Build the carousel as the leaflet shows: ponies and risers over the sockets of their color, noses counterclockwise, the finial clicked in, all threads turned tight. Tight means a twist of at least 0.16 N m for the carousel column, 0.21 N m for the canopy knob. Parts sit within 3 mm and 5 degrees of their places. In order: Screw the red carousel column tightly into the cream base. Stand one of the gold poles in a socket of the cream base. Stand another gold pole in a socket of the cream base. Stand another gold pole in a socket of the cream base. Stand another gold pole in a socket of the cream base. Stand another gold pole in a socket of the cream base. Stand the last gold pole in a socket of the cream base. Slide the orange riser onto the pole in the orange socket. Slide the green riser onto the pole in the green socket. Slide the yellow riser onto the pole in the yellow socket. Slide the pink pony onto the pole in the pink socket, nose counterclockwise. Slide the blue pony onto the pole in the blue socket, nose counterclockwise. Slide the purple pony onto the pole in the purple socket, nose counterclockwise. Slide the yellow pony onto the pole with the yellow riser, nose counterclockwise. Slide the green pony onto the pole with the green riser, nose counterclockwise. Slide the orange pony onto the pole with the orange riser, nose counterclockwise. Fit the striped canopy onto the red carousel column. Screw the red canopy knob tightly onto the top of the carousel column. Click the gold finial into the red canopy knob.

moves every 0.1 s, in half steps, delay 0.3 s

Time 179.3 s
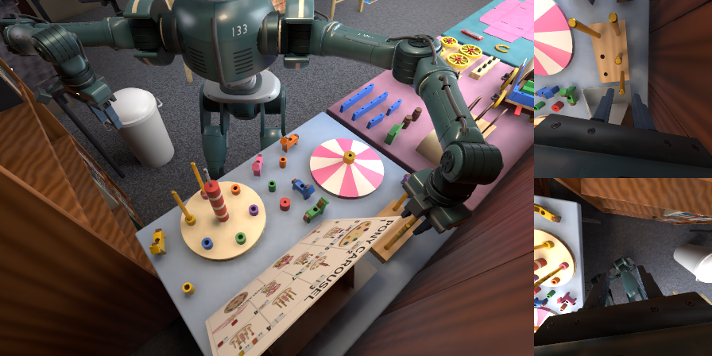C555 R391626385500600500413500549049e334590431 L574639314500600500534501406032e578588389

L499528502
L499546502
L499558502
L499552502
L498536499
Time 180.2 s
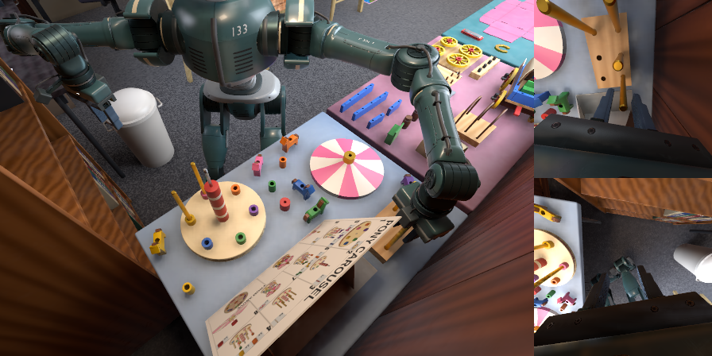C555 R391626385500600500413500549049e334590431 L573652314500600500534501406032e580594389

hold
hold
hold
hold
hold
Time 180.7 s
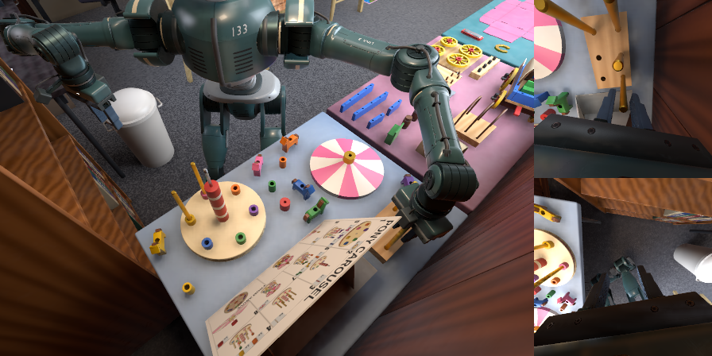C555 R391626385500600500413500549049e334590431 L573652314500600500534501406017e580594389

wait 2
L500488500
L500476500
L500464500
L500458500
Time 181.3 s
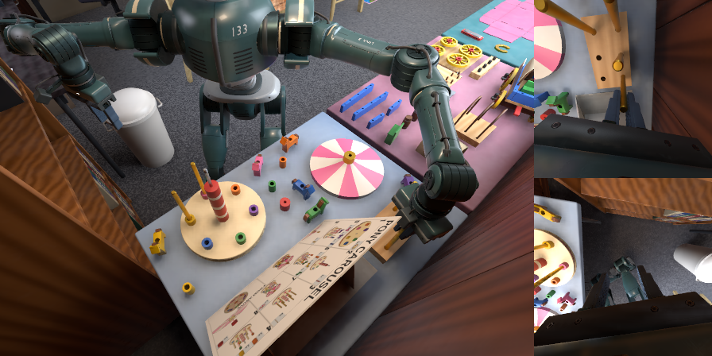C555 R391626385500600500413500549049e334590431 L573652314500600500534501406011e580593389

L499444502
L494432505e498472503
L476432525e510470517
L452444547500498500500e523478532
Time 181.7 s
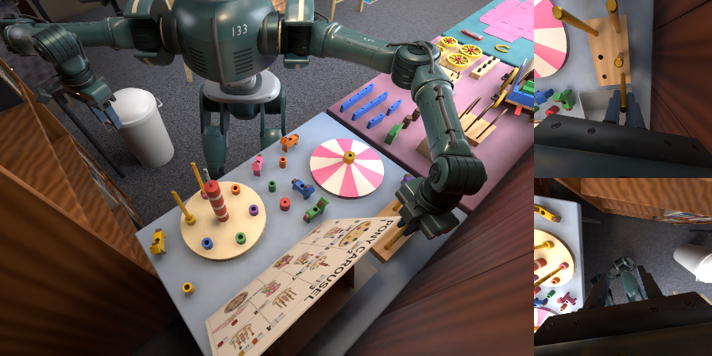C555 R391626385500600500413500549049e334590431 L573645314500600500534501406011e579591389

L431462565500496500500e530488540
L416476575500494500500e528496539
L405486576e518494526
L400488573502494501500
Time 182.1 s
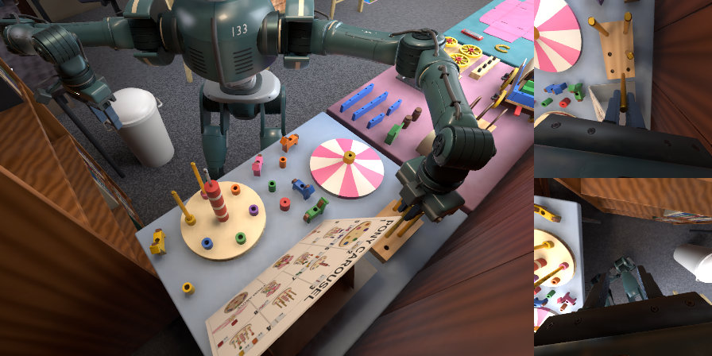C555 R391626385500600500413500549049e334590431 L566632321500600500535500406011e583586395

L396490565502494501500
L392490557502494501500
L385490546502494501500
L381488538502494501500e463474462
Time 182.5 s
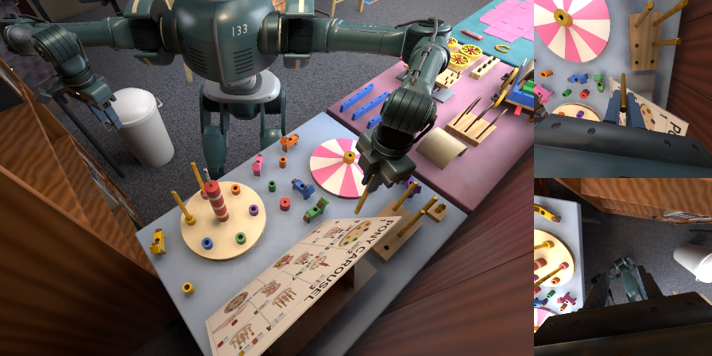C555 R391626385500600500413500549049e334590431 L547628336500600500539500408011e586585399

L378488526502494501500e449468452
L376488515500494503500e436466445
L379490501500494503500e425470441
L379488491500494503500e415474441
